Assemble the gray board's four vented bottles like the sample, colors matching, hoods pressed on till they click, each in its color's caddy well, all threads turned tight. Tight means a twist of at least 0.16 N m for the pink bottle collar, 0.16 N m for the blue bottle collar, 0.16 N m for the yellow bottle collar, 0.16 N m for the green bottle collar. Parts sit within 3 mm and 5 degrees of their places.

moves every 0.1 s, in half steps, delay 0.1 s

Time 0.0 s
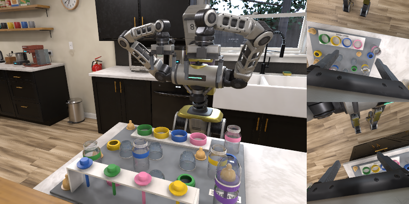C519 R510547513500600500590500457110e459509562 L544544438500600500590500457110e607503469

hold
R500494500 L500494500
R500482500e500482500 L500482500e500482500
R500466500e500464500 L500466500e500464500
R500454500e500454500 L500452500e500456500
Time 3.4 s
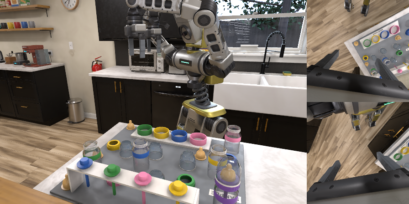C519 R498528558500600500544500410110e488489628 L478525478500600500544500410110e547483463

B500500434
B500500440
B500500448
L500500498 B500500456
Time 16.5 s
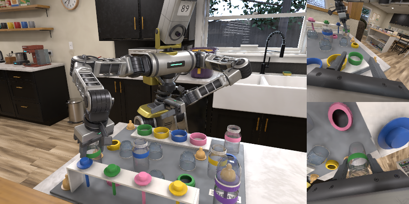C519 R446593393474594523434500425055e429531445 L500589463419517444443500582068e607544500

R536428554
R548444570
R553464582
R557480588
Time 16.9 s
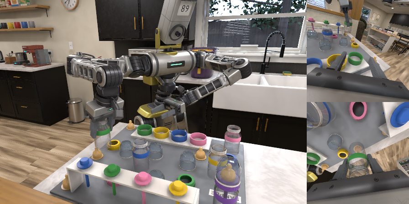C519 R454579406474594522434499425055e424529449 L500589463419517444443500582068e607544500

R557492590
R559502592
R559508592
R559514590
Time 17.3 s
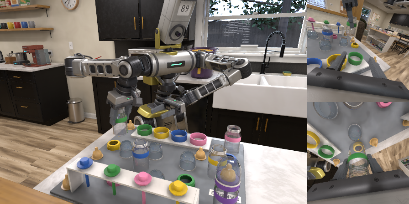C519 R467578425474594522434499425055e421531452 L500589463419517444443500582068e607544500

R559518590
R561522590e518480486
R559524588
R551522578
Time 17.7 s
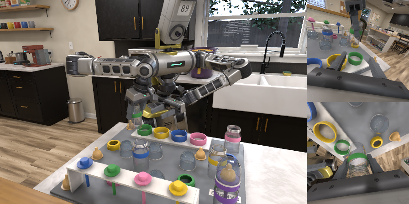C519 R479582444474594522434499425055e423529450 L500589463419517444443500582068e607544500

R542520564
R524512538
hold
R502502502
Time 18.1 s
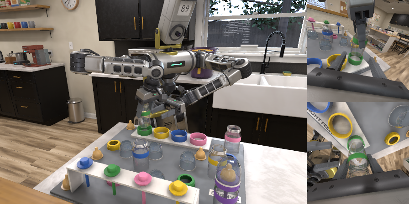C519 R486585454474594522434500425055e429526446 L500589463419517444443500582068e607544500

hold
R500504500
R502518500
R502534500
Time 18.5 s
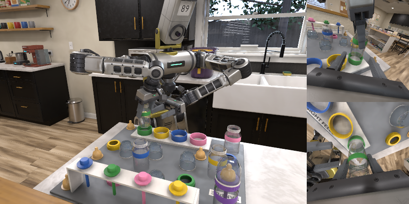C519 R486586454474594523434500425055e429526446 L500589463419517444443500582068e607544500

R500542500
R500540500500500498511
R500524500
R500508500
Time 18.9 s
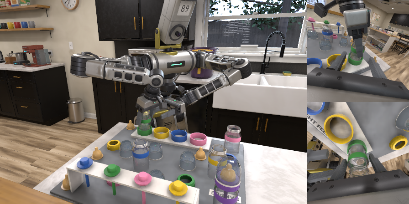C519 R486594455475594523434500425066e430529445 L500589463419517444443500582068e607544500

hold
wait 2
R500468500
R500434496
R498408484500494500500e496470510 L500500500
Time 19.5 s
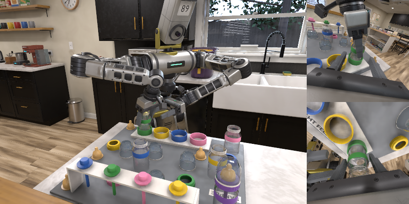C519 R486592454475594523434501425066e429529445 L500589463419517444443500582068e607544500

R494398468500486502475e502464508
R490416432500470502500e510472500
R487444396500454500500e514484494
R483472374500448500500e522490488
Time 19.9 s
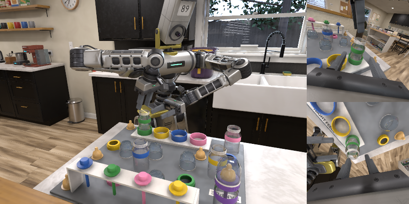C519 R485572447472594519443500418041e429523447 L500589463419517444443500582068e607544500

R483488368500444500500e522494486
R483498368500444502500e524496484
R483504368498444502500e526498484
R483510366498442500500e528498484
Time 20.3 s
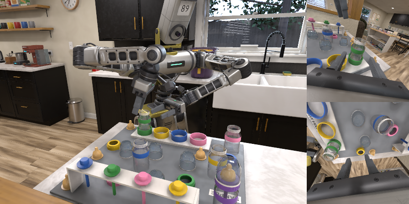C519 R482568420467594508478501402041e434521444 L500589463419517444443500582068e607544500

R483514366498442500500e528500484
R485518366498444500500e534500482
R485520366498444502500
R485522366496442500500
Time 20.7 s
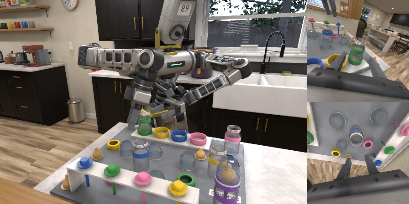C519 R478571392467594495519501402041e440521440 L500589463419517444443500582068e607544500

R487524370496444500500
R489522388498452500500
R491518414498462502500
R494510452496478502500
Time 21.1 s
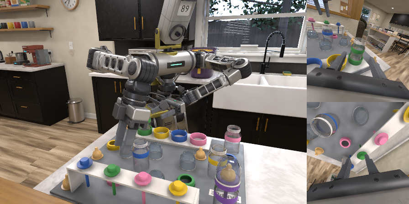C519 R475575366472594483554501416041e451523435 L500589463419517444443500582068e607544500

R498504482
R500502496498498500500
R500502498
hold
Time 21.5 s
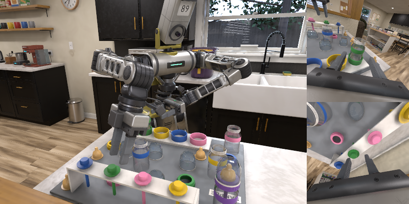C519 R475576360474594479562500422041e454525434 L500589463419517444443500582068e607544500

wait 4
R502502498
hold
R500500500
hold
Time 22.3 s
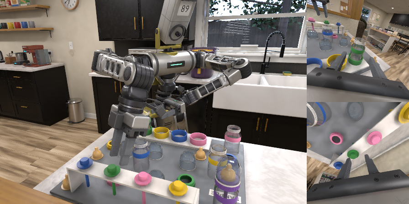C519 R475576359474594478562500422041e454525434 L500589463419517444443500582068e607544500

R490506502
R476518506
R470530508
R478538506
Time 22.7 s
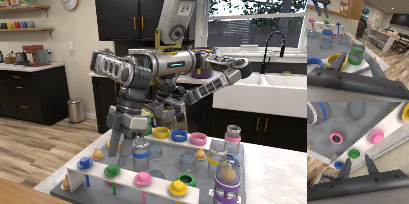C519 R472578360473594478562500422041e452525435 L500589463419517444443500582068e607544500

R490532504
R498516502
hold
hold
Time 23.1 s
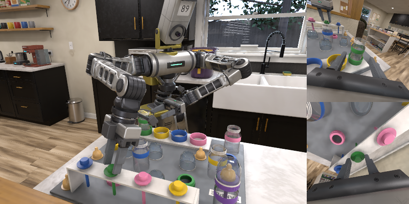C519 R469584361474594478562500422041e448528435 L500589463419517444443500582068e607544500

R500500500502500500479
hold
R500500500500500500500
hold
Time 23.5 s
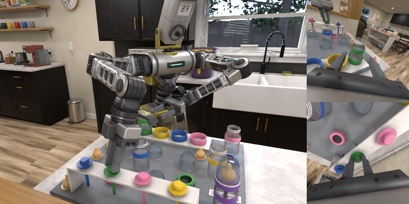C519 R469584361474594479562500422024e449528435 L500589463419517444443500582068e607544500

hold
R500500500500500500495
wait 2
R500470500
R500438500
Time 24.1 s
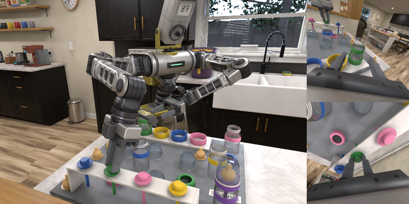C519 R469584361473594479562500422024e449528435 L500589463419517444443500582068e607544500

R502412500
R502404504
R506412528500504500500
R510430556500510502500e474464520
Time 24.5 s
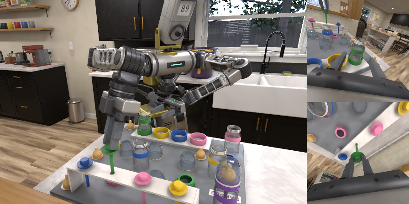C519 R470565362474594479562500422024e450522436 L500589463419517444443500582068e607544500

R511452582500514502500
R515470596502516500500
R517482602502518500500
R517488604502518500500
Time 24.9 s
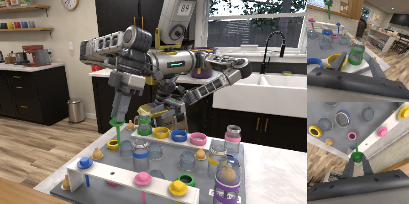C519 R473555380471594481554500416024e442517441 L500589463419517444443500582068e607544500

R517490608502518500500
R519492608502518498500
R519494606502518498500e476492520
R519498606502518500500e482482520
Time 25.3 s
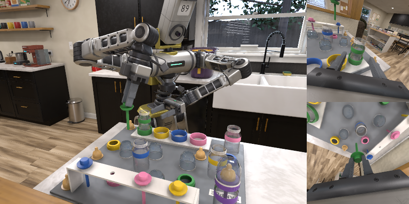C519 R477553402469594485543499410024e434518445 L500589463419517444443500582068e607544500

R519498608502518500500e486482518
R519500608502518500500e490480516
R519502606502518500500e496480514
R519502608502518500500e500480510
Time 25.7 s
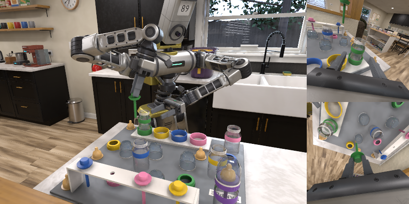C519 R481552425467594489531499405024e430514449 L500589463419517444443500582068e607544500

R519506608502518500500e504482506
R519510604502518500500e510478504
R517516590502516500500e510480502
R514518572502512498500e510484502
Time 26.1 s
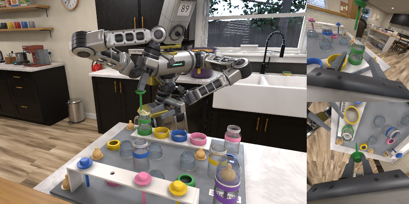C519 R485554447466594492519499402024e431509451 L500589463419517444443500582068e607544500

R508514542
R504506514502504500500
hold
R500500500502500500500
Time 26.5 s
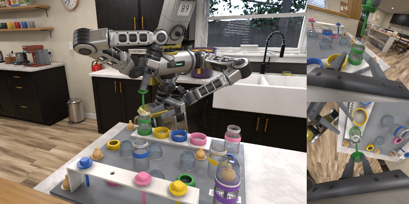C519 R486556454466594495515500401024e433507451 L500589463419517444443500582068e607544500

R500500500
hold
R502506500
R502530500
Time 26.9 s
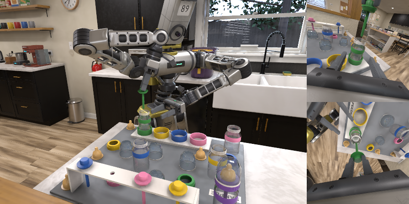C519 R486556454466594495515500401024e433507451 L500589463419517444443500582068e607544500

R502558500
R502580498498500498500
R500586498e504524486
R500574500
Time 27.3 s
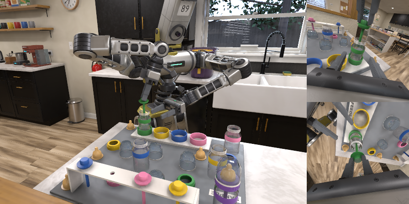C519 R487569454466594495515500401024e434511449 L500589463419517444443500582068e607544500

R500552502500500500513
R502528502
hold
R500500500
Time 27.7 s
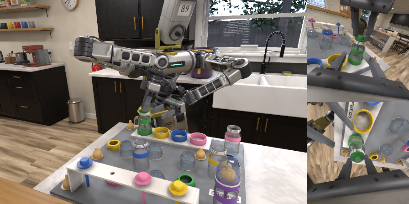C519 R487579454466594495515500401037e435514446 L500589463419517444443500582068e607544500

hold
hold
R494474504500512500500
R488454510500530502512
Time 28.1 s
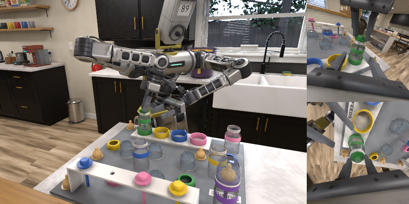C519 R486578454466594495514500401037e435514446 L500589463419517444443500582068e607544500

R478464518502560504500
R470490526502584508500e470516514
R466510532504594508500e458530520
R468522534504596508500e448558520
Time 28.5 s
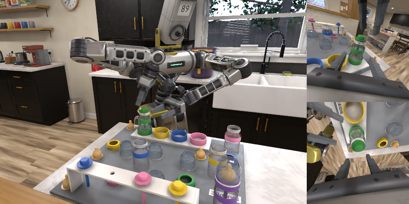C519 R481573458465593513466500406049e430515449 L500589463419517444443500582068e607544500

R472530532506598506500e442588526
R472536530506598506500e434604542
R474540530508596506500
R476544530508596504500e433600582
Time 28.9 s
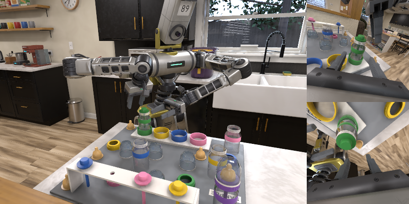C519 R475580465480590538412501452049e417532456 L500589463419517444443500582068e607544500

R478550526508596502500e435586608
R478554522508594502500e445562622
R482552518506576500500e463534610
R488544512504552500500e475516584
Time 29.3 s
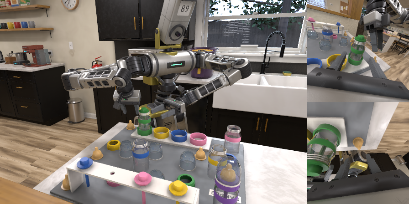C519 R470590471510587548402501520049e404550477 L500589463419517444443500582068e607544500

R494526506502526500500e490502542
R498510500500508500500e496500514
hold
hold
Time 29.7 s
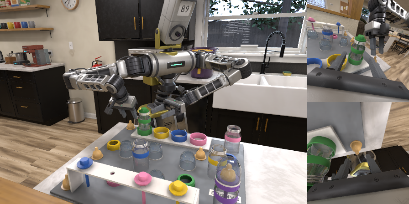C519 R469595472519587546407501537049e401552489 L500589463419517444443500582068e607544500

R500524500
R500548500
R498556500500500502500
R498550500
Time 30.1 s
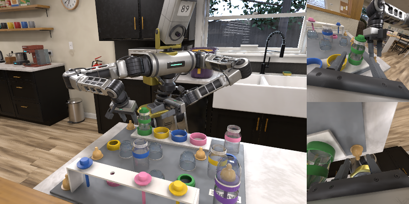C519 R469602472519587547407500536049e401551489 L500589463419517444443500582068e607544500

R500530500
R500510500
Re502508502
R500500500500500500479
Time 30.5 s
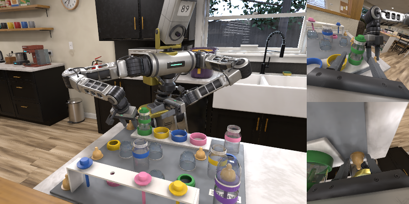C519 R469607472518587546407500536049e401550488 L500589463419517444443500582068e607544500

hold
hold
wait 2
R500500502500500500495
hold
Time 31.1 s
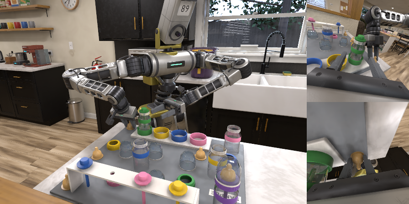C519 R469607472518587546407500537032e401551488 L500589463419517444443500582068e607544500

R500500500
hold
R500496500
R500472500
R502442498
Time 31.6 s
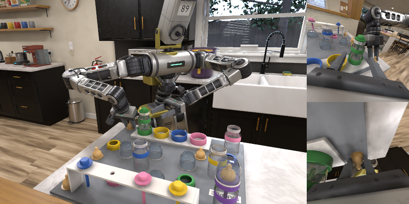C519 R469607472518587546407500536032e401551488 L500589463419517444443500582068e607544500

R504414496500494500500e502502488
R508396494502488500500e508500464
R516392486502476500500e516484430
R524398478502466500500
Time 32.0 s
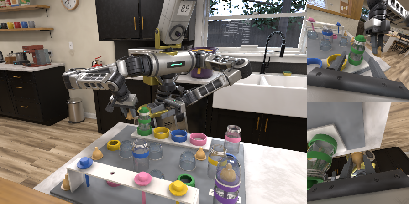C519 R470590471516587547406500533032e402551485 L500589463419517444443500582068e607544500

R536416468502452500500
R544438460502440500500
R550464454500430500500
R550486452500428500500e587434405
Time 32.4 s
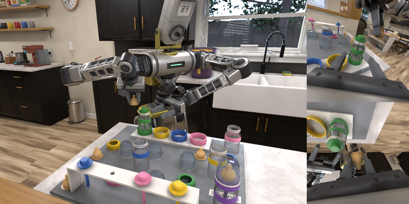C519 R477572465500587550400500500032e411540462 L500589463419517444443500582068e607544500

R544502456500438500500
R534510464500454500500
R518510482500474498500
R506504494
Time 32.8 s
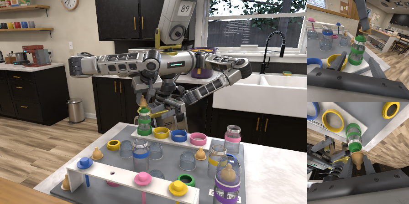C519 R486571455477586545410499456032e428530446 L500589463419517444443500582068e607544500

hold
hold
R500512500
R498524500
